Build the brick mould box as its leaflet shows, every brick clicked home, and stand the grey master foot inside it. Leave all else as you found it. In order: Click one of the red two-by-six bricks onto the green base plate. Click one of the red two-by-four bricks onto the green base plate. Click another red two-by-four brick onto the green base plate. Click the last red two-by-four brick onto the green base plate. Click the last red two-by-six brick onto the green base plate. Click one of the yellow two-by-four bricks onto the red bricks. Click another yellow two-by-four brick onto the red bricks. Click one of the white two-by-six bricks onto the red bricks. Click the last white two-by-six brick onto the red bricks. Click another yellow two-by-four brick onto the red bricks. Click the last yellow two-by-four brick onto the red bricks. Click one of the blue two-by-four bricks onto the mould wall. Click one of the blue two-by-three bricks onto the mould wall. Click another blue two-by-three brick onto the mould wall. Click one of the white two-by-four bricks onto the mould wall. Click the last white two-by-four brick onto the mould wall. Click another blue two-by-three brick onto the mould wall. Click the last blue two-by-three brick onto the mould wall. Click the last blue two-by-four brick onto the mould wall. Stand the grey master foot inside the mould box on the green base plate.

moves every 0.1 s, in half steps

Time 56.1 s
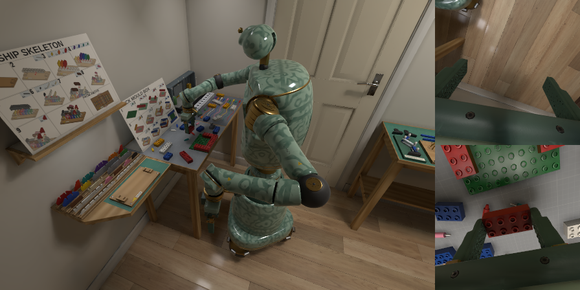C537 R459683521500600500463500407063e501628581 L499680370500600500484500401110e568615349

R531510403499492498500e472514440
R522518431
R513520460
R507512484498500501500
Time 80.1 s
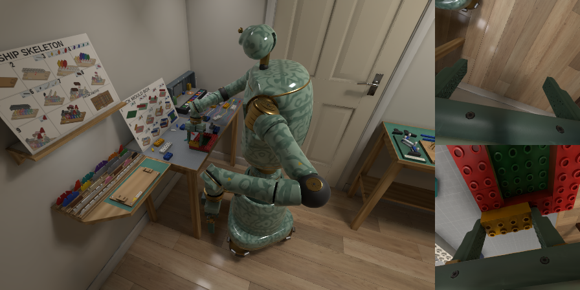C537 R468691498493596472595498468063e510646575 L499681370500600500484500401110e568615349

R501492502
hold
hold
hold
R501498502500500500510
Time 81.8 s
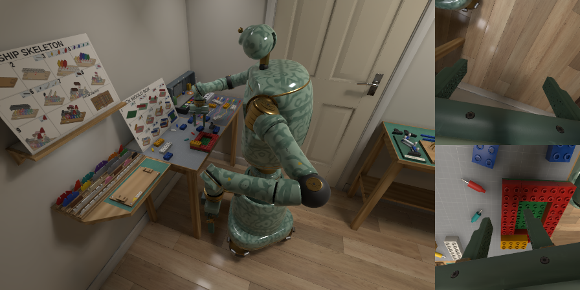C537 R473679528499597476600500495046e522634598 L499680370500600500484500401110e568615349

R524502627509458499500
R522502627510456501500
R523500628511454503500
R522500627511454503500
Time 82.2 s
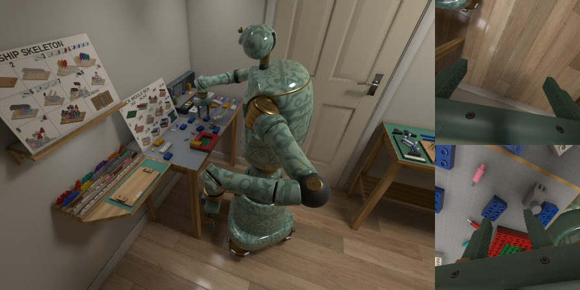C537 R478679560505599484595501532046e536627609 L499680370500600500484500401110e568615349

R522500627511456503500
R522500627511456503500
R521500625509456504500
R518498624508456505500
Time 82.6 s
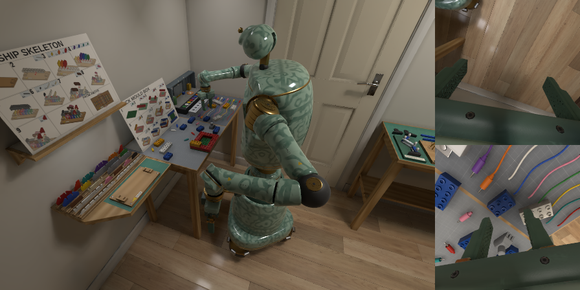C537 R482679588506599492579500561046e548620615 L499680370500600500484500401110e568615349

R518498624508458505500
R518500624507460508500
R520500623506462506500
R518508617506466506500
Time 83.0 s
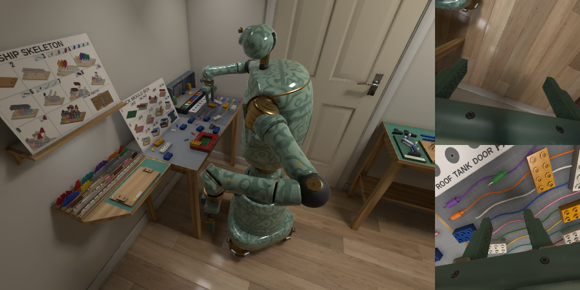C537 R486679615503600498557500582046e557614617 L499680370500600500484500401110e568615349

R513526601504472507500
R509540569503480505500
R505544532504488502500
R500536504503494501500
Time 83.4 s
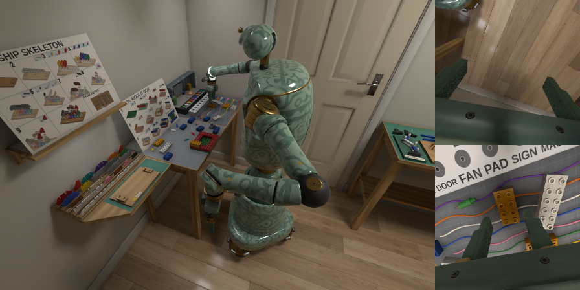C537 R489687631500600500543500590046e558615617 L499680370500600500484500401110e568615349

hold
hold
R500500500
hold
hold
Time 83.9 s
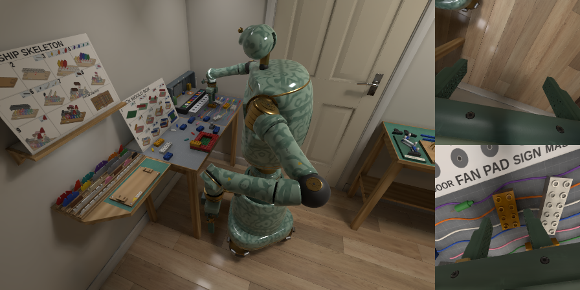C537 R489689631500600500543500590046e558616617 L499680370500600500484500401110e568615349

hold
hold
R501498497
hold
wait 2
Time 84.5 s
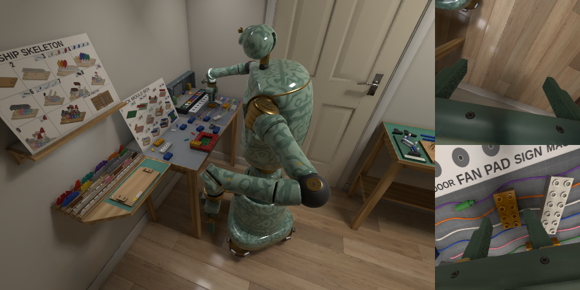C537 R489689631500600500543500590046e558616617 L499680370500600500484500401110e568615349

R500508500
R500518500500502500500
R498528501
R498532501
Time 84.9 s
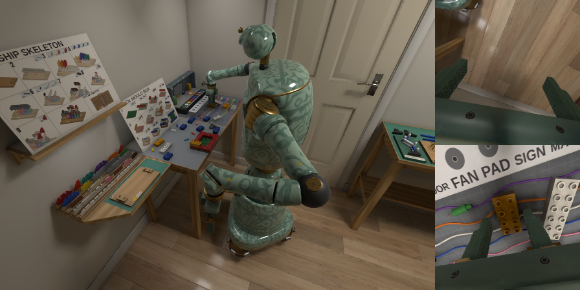C537 R488694631500600500543500590046e557618616 L499680370500600500484500401110e568615349

R500526500
R500516500
R500508500
hold
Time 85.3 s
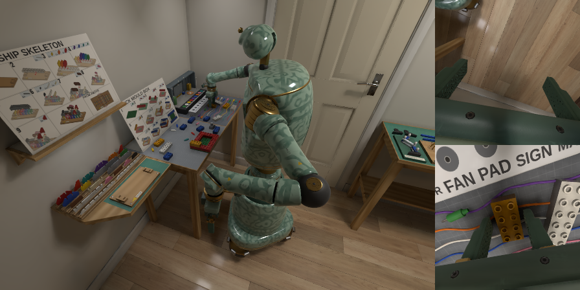C537 R488697631500600500543500590046e556621615 L499680370500600500484500401110e568615349

hold
R500498500500500500460
R500498500500500500460
R500500500500500500469
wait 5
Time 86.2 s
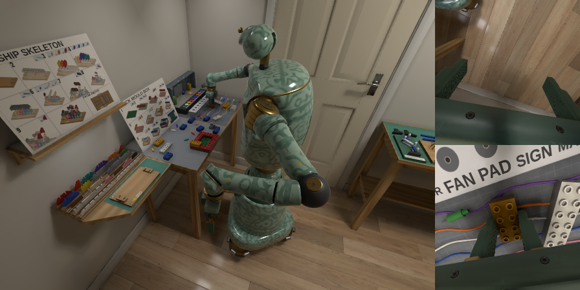C537 R488697631500600500543500590031e556621615 L499680370500600500484500401110e568615349

R501474495
R501446486
R500426456
R497424425498498501500
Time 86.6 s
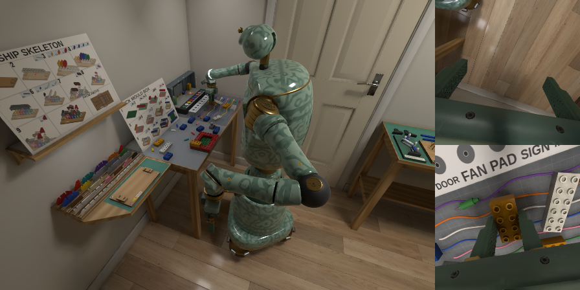C537 R488689628500600501544499590031e558615617 L499680370500600500484500401110e568615349

R496446400
R498472383499498498500
R497490374499496498500
R496498375
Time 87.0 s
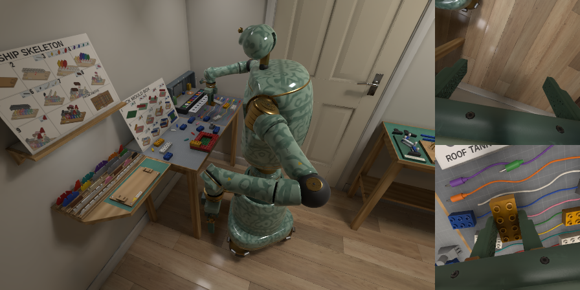C537 R487679602500600501541499591031e558614617 L499680370500600500484500401110e568615349

R495500373497496499500
R495500373
R495500373499496498500
R494500376500496500500
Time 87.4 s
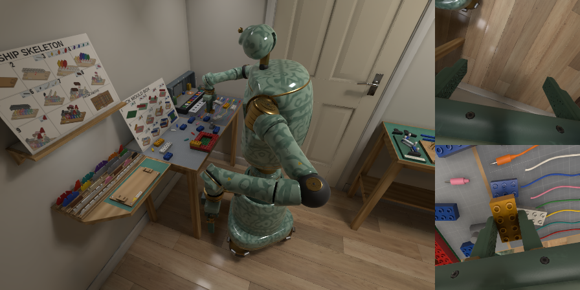C537 R486679578500600500540500592031e547624613 L499680370500600500484500401110e568615349

R495502373498496501500
R495500373
R497500376499498498500
R496500375499496498500
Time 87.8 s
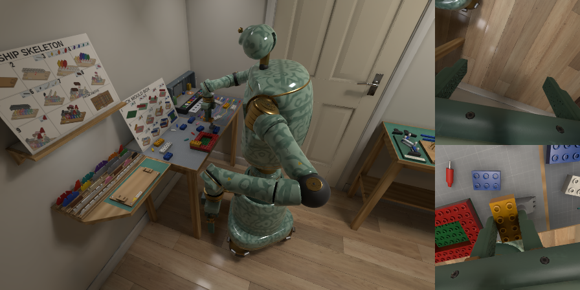C537 R485679546500600500537500593031e529632603 L499680370500600500484500401110e568615349

R496500375500496500500
R496498375498496501500e414522418
R496498375e420520408
R495500378498498501500e427514404
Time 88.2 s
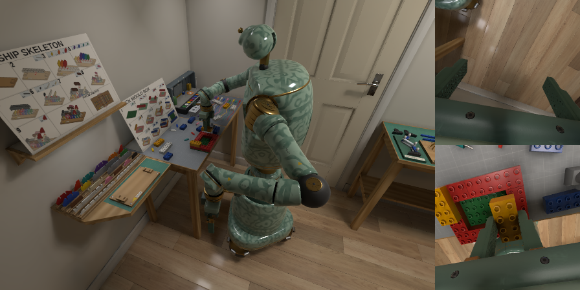C537 R484679519500600501534499594031e510637585 L499680370500600500484500401110e568615349

R495504382e439510401
R496506391498498501500e454510406
R498512418e473512427
R499516452e492516456
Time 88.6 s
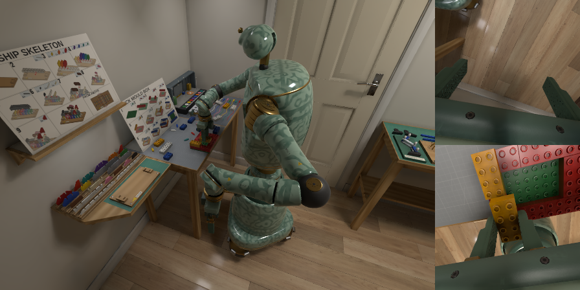C537 R483680497500600501532499595031e499639565 L499680370500600500484500401110e568615349

R499510479
hold
R500500500
hold
hold
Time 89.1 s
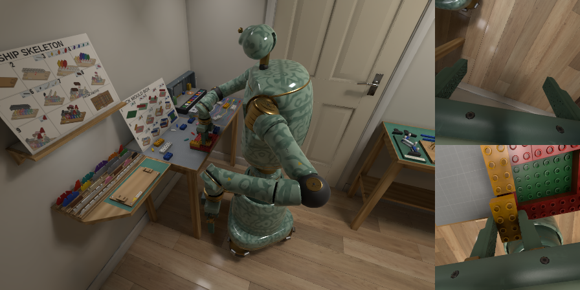C537 R483682493500600500533500595031e499640563 L499680370500600500484500401110e568615349

R504506502
R506514503
R505524504
R499530503
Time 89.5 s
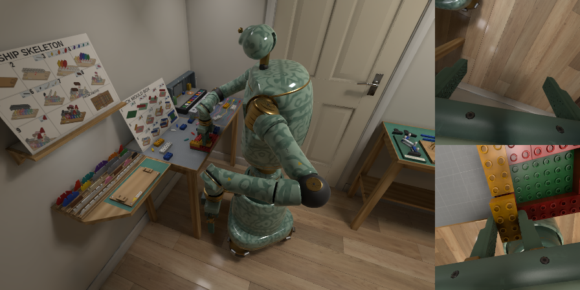C537 R484685493500600500533500595031e501643563 L499680370500600500484500401110e568615349

R498524501
R500514500500500500500
R498508501
R500506500
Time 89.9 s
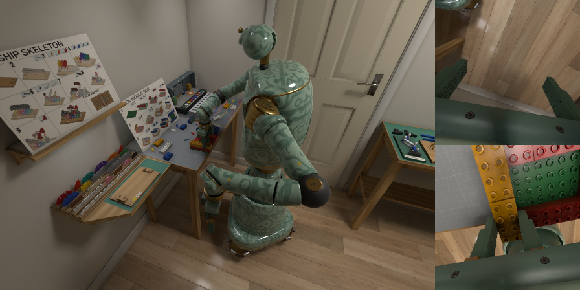C537 R484689493500600500533500594031e503645563 L499680370500600500484500401110e568615349

R500512500
R500518500
R500524500
R500526500
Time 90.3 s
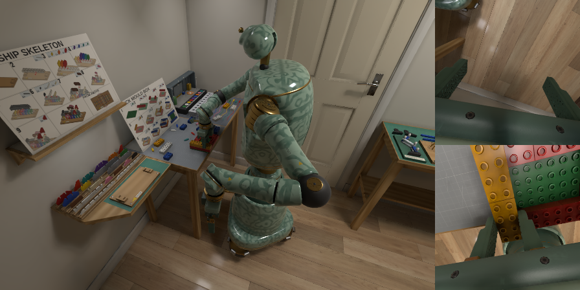C537 R484690493500600500533500594031e503646563 L499680370500600500484500401110e568615349

R500522500
hold
R501508502
R501498502
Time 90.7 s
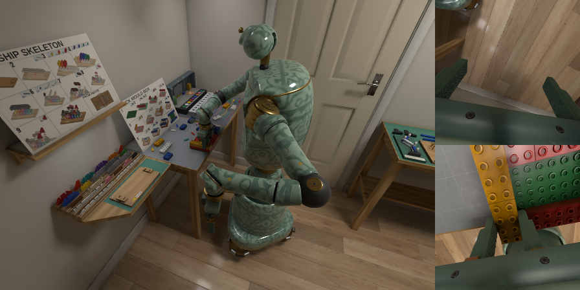C537 R484691493500600500533500595031e503646563 L499680370500600500484500401110e568615349

Re502502499
hold
R502496499
hold
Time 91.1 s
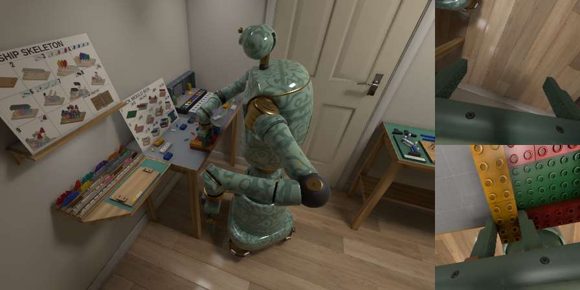C537 R484690493500600500533500595031e504647563 L499680370500600500484500401110e568615349

hold
R500498500502500499500
R500498500502500499510
hold
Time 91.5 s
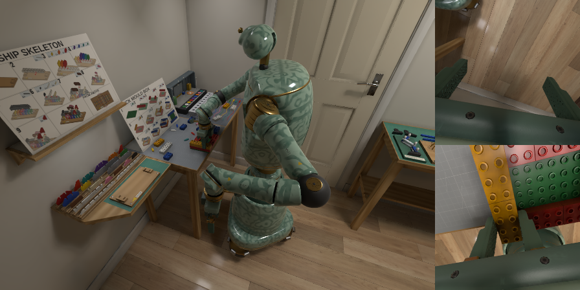C537 R484690493501600500533500594040e503646563 L499680370500600500484500401110e568615349

hold
hold
R501488502
R501460502
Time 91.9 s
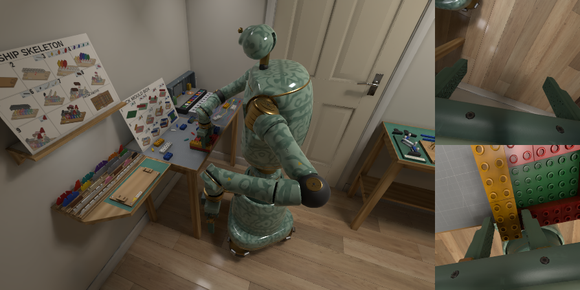C537 R484689493501600500533500594041e503645563 L499680370500600500484500401110e568615349

R503446524498502501505
R509454569500504500500e507468568
R512472607500506500500e535478595
R512486623500508500500e559484607
